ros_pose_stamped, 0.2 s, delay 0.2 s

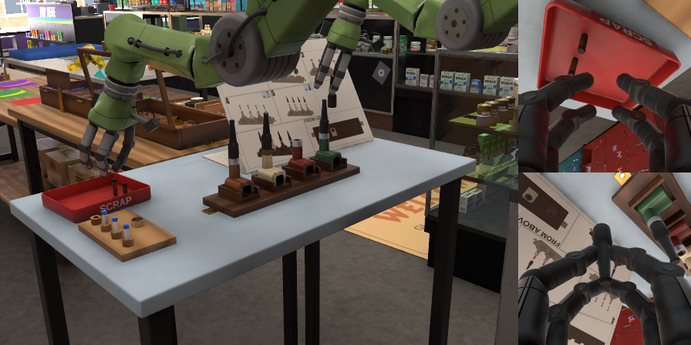R 544 -226 184, 24 24 -94, -71 71 0, 6, tips 19 -12 145, 18 10 146, -18 5 145, -18 -4 144. L 663 275 86, 33 18 -93, -47 88 0, 21, tips 18 19 147, 18 -19 147, -18 -16 146, -18 16 146. Base. Camera -317 713 401, 72 -61 -32, -66 -75 -3
right_pose: {position: {x: 0.5436, y: -0.2265, z: 0.1836}, orientation: {x: -0.376, y: 0.910, z: 0.065, w: 0.161}}
right_gripper: {position: 0.0063}
right_thumb: {thumb_x: 0.0188, thumb_y: -0.0118, thumb_z: 0.1452}
right_index: {index_x: 0.0184, index_y: 0.0105, index_z: 0.1461}
right_middle: {middle_x: -0.0184, middle_y: 0.0045, middle_z: 0.1445}
right_ring: {ring_x: -0.0184, ring_y: -0.0044, ring_z: 0.1445}
left_pose: {position: {x: 0.6633, y: 0.2746, z: 0.0863}, orientation: {x: -0.239, y: 0.952, z: 0.046, w: 0.185}}
left_gripper: {position: 0.0214}
left_thumb: {thumb_x: 0.0185, thumb_y: 0.0188, thumb_z: 0.1466}
left_index: {index_x: 0.0184, index_y: -0.0186, index_z: 0.1465}
left_middle: {middle_x: -0.0184, middle_y: -0.0160, middle_z: 0.1458}
left_ring: {ring_x: -0.0184, ring_y: 0.0160, ring_z: 0.1460}
base: {forward: 0.0000, left: 0.0000, turn_left: 0.000}

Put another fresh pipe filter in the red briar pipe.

right_pose: {position: {x: 0.5433, y: -0.2260, z: 0.1839}, orientation: {x: -0.376, y: 0.910, z: 0.065, w: 0.161}}
right_gripper: {position: 0.0000}
right_thumb: {thumb_x: 0.0188, thumb_y: 0.0193, thumb_z: 0.1261}
right_index: {index_x: 0.0184, index_y: -0.0365, index_z: 0.1071}
right_middle: {middle_x: -0.0184, middle_y: -0.0363, middle_z: 0.1098}
right_ring: {ring_x: -0.0184, ring_y: 0.0363, ring_z: 0.1098}
left_pose: {position: {x: 0.5757, y: 0.3279, z: 0.0818}, orientation: {x: -0.218, y: 0.959, z: 0.042, w: 0.178}}
left_gripper: {position: 0.0240}
left_thumb: {thumb_x: 0.0185, thumb_y: 0.0200, thumb_z: 0.1465}
left_index: {index_x: 0.0184, index_y: -0.0198, index_z: 0.1464}
left_middle: {middle_x: -0.0184, middle_y: -0.0195, middle_z: 0.1460}
left_ring: {ring_x: -0.0184, ring_y: 0.0197, ring_z: 0.1461}
base: {forward: 0.0001, left: 0.0000, turn_left: 0.000}
